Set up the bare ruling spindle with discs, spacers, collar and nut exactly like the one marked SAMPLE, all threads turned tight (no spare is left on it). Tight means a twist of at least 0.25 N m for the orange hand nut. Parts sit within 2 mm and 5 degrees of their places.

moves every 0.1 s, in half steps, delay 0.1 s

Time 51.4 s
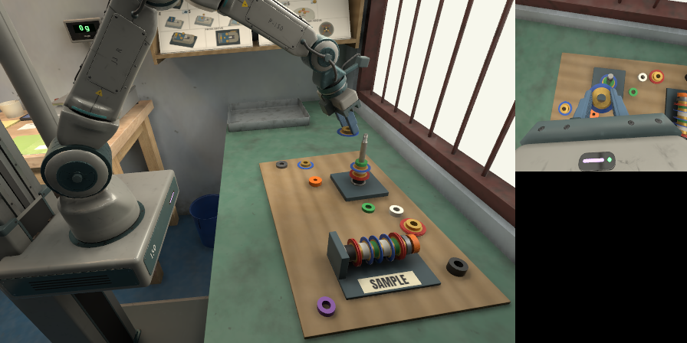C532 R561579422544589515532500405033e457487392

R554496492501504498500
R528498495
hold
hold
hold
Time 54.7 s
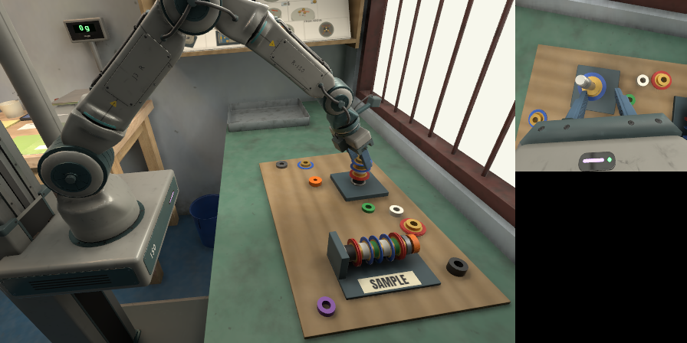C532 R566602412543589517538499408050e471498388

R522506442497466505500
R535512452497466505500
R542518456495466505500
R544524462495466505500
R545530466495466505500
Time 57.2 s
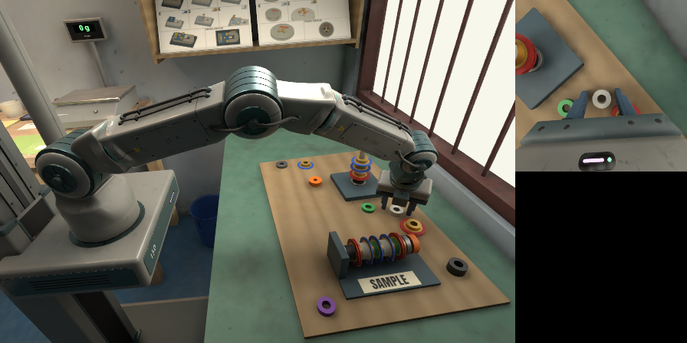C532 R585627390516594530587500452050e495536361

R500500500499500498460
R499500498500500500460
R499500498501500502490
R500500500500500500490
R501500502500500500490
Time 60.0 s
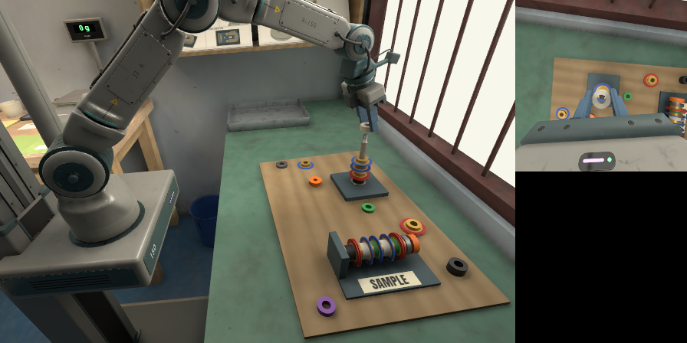C532 R571579420533594510530500405033e470498391

R498510501
R498520499
R500528500
R500530500
R500530500
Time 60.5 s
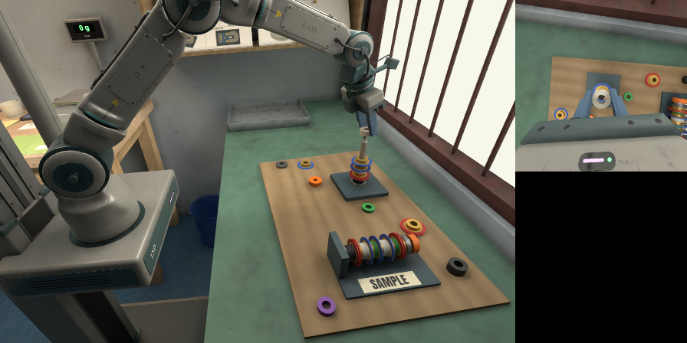C532 R571582420533594510530500405033e471499391

R500530500
R500538500
R500546500
R500550500
R500548500
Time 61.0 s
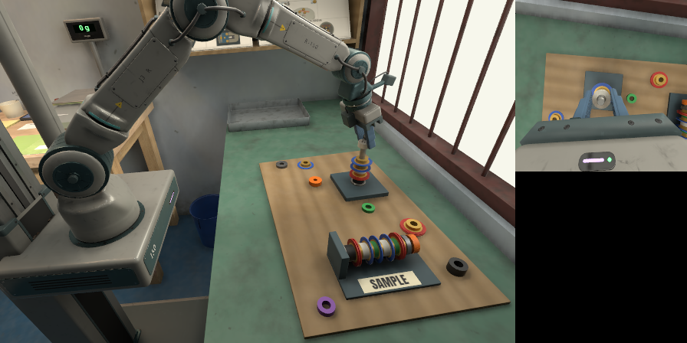C532 R571594420533594510530500405033e474503392

R499536498
R499522498
R500510500
hold
hold
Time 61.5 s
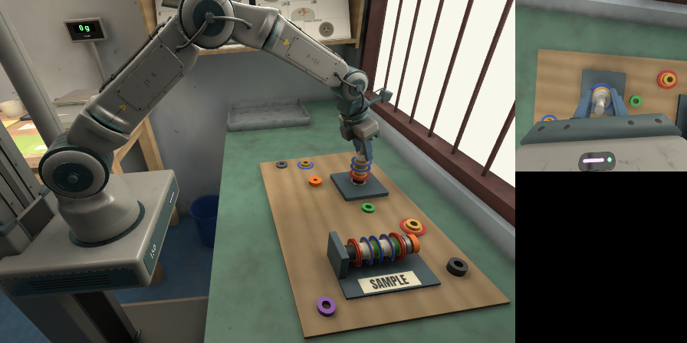C532 R571601420533594510530500405033e476505392

R500502500500500500517
hold
hold
hold
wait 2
R477490498
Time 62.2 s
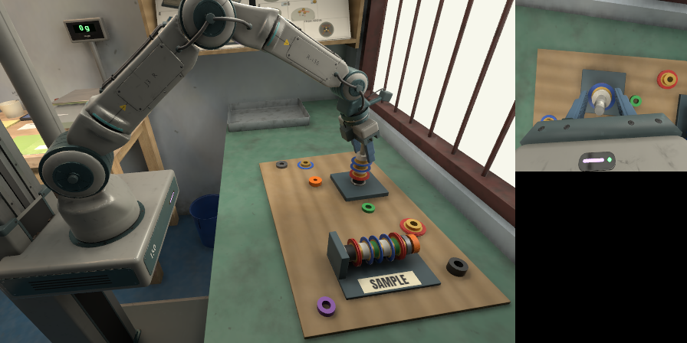C532 R571601420533594510530500405050e476505393

R450484499
R426492517501492496500
R418510540504486493500
R425528561504484491500
R436540573504482491500
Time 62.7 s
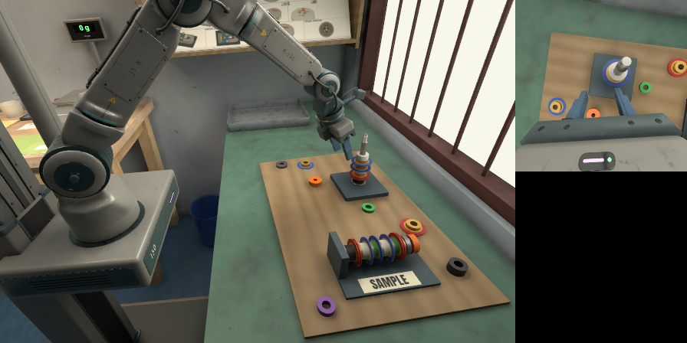C532 R554601426536592515536501407050e467495392

R443548581504482491500
R450548584504484491500
R450546584504484493500
R451542579504484493500
R457530563504486493500
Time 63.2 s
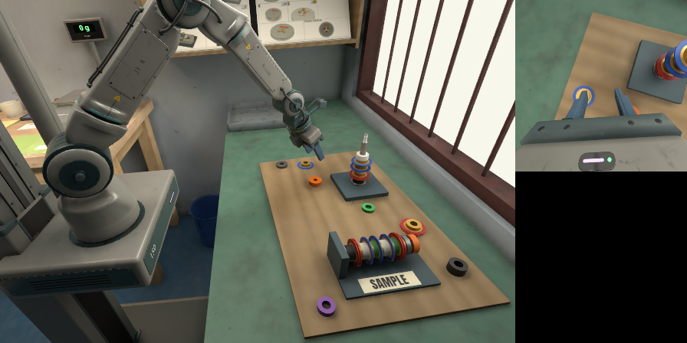C532 R539614448540588524551500414050e463496402

R464518545503490495500
R481508522
hold
R499500498502500499500
hold
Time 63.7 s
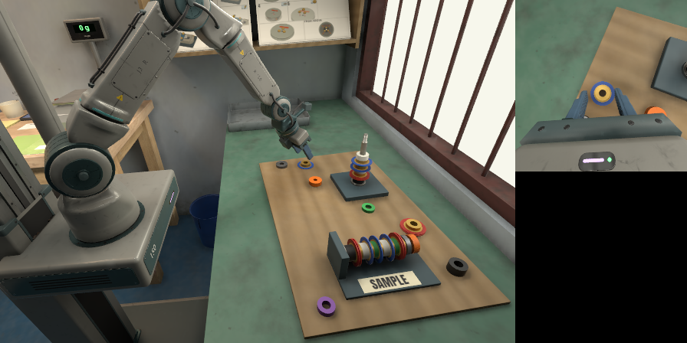C532 R533617456542586528556500417050e461498408

hold
R510508506
R519520508
R514534505
R505538503
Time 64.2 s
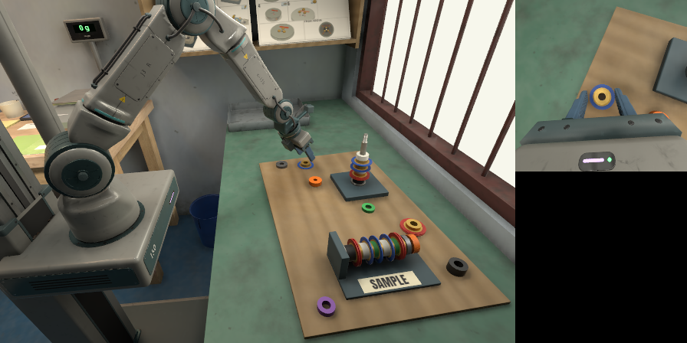C532 R535620457542586528556500417050e464500408

R501530502
R500518500
hold
R499502498
R498500501500500500460
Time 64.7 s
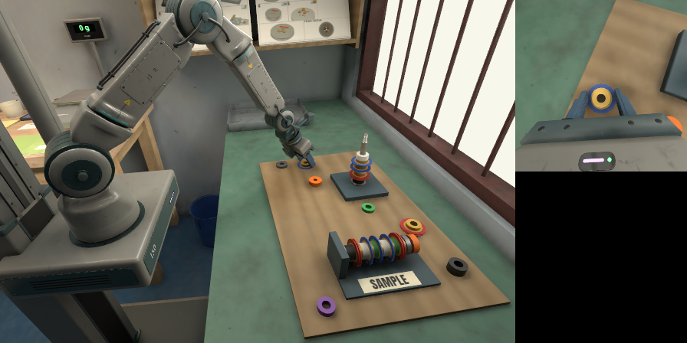C532 R536626457542586529556500417050e467504410

R500500500500500500460
R500500500500500500462
hold
hold
hold
R501478498
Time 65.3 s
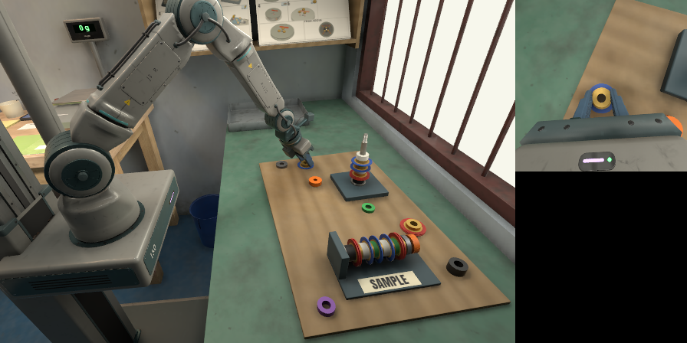C532 R536626457542586529556500417033e467504410

R504452493
R514428484500504500500
R523416475500508500500
R529412468500510500500
R535412462500512500500
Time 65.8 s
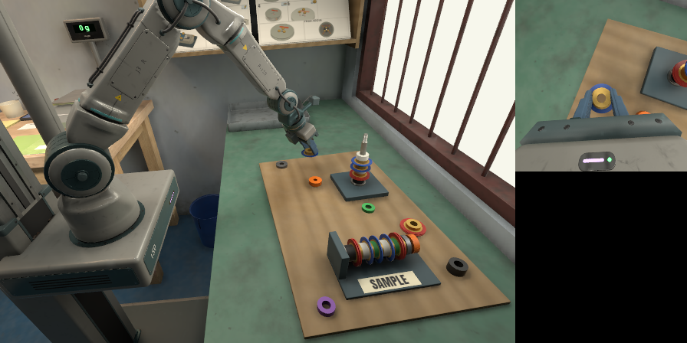C532 R539610453543586527553500415033e462497405

R540416456500514500500
R542422454500514500500
R547428450500512500500
R552432445500512500500
R555440442500514500500
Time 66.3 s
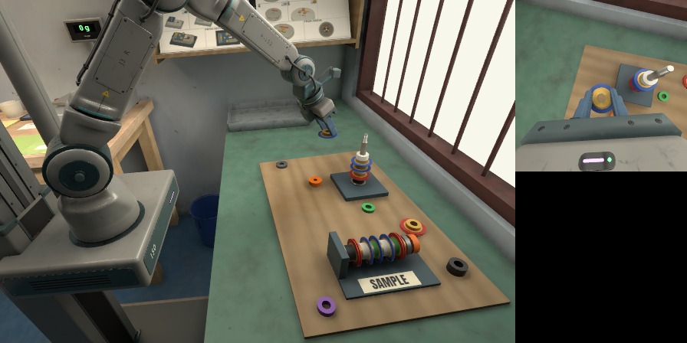C532 R551588441546586522542500409033e457489397

R558450437500514500500
R561464434500512500500
R561476434499512498500
R550490447499508498500
R534498464500504500500
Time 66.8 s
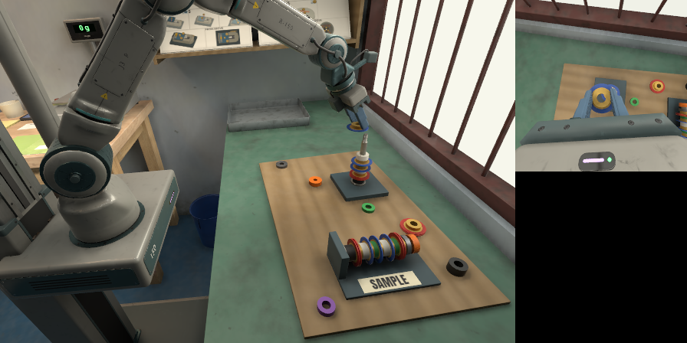C532 R567578424548586516531500405033e461490391

R518500481
hold
hold
R498500501
hold
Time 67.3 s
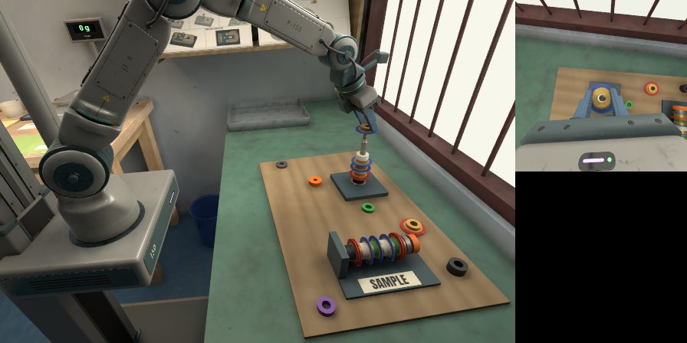C532 R571578420548586515530500405033e464492389

R499506498
R500516500
R500526500
R500530500
R500532500
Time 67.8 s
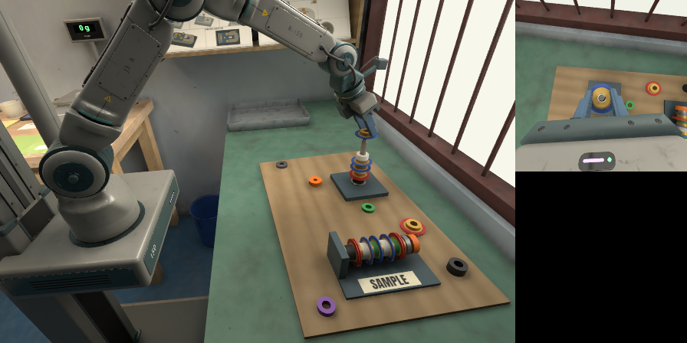C532 R571582420548586515530500405033e465493389

R500534500
R498538501
R498546501
R500546500
R500532500
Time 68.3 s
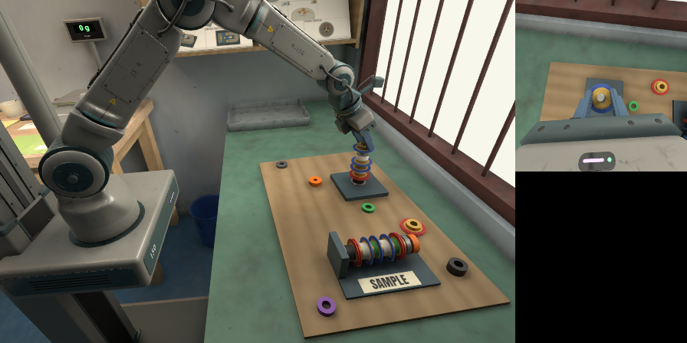C532 R570593420548586515530500405033e469496390

R499516498
hold
hold
R500500500500502500514
hold
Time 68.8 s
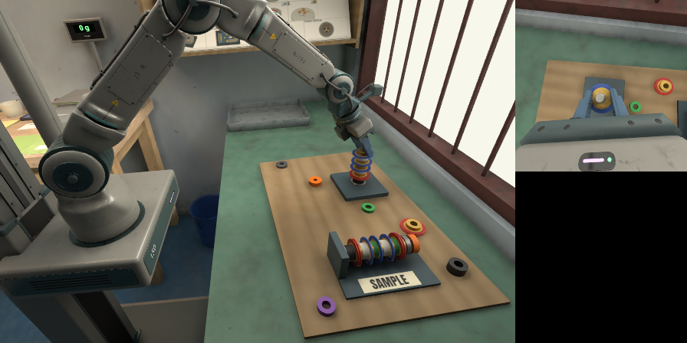C532 R571597420548586515530500405033e470498390

hold
hold
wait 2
R485498481
R471498460
R465500437499506498500
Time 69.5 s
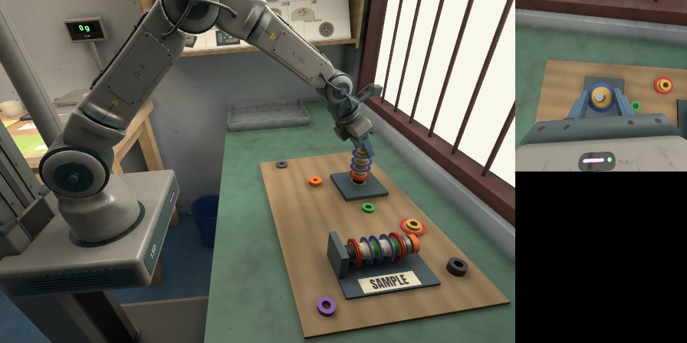C532 R569597419548586515529500404047e470497390

R467512415499510498497
R481532414500512500500
R500548421500512500500
R513566441500510500500
R518576460500510500500
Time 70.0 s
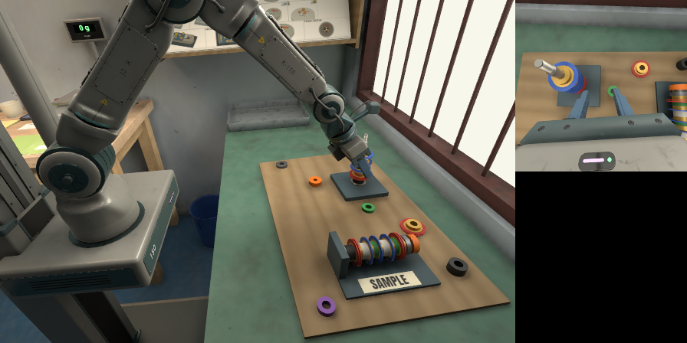C532 R564602399551586511521500402045e468494380

R513566478500508500500
R506548492500506500500
R501524498
R500508500
hold
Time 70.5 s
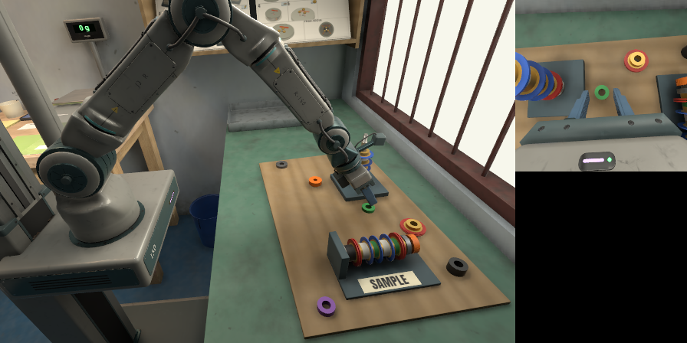C532 R566617393551586508515500401045e476502380

hold
R508512500
R517526502
R517536502
R511536501
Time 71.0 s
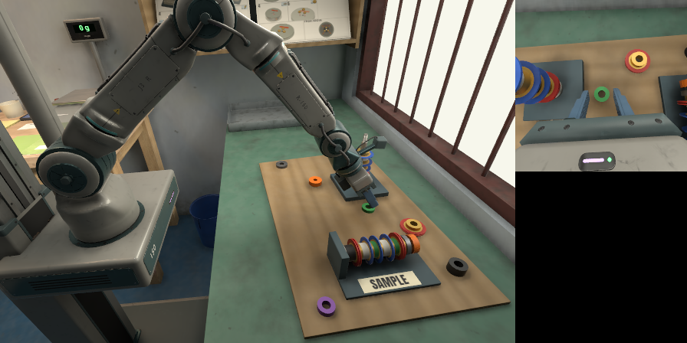C532 R568620393551586508515500401045e479505380

R504526501
R502516499
hold
hold
R500500500500500500460
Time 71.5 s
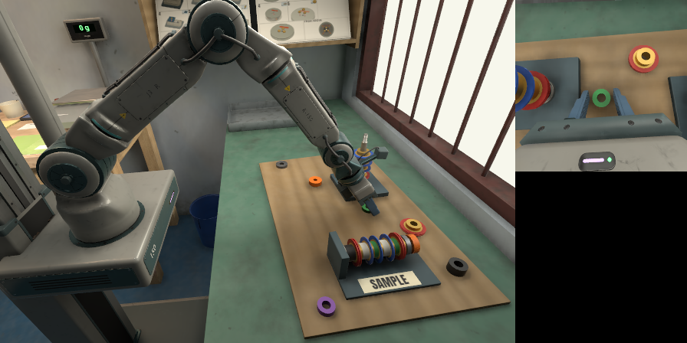C532 R570626394551586508515500401045e482509380

R500500500500500500460
R500500500500500500468
hold
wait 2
R501474502
R499444504
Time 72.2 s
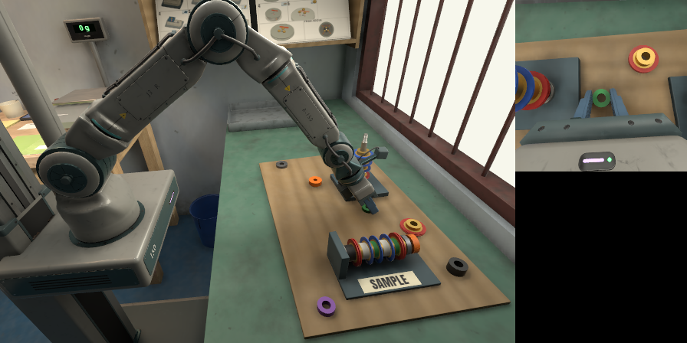C532 R570625394551586508515500401032e481508380

R498416509500498500500
R498400515498494501500
R500394525498490501500
R500396533500490500500
R503400543500492500500
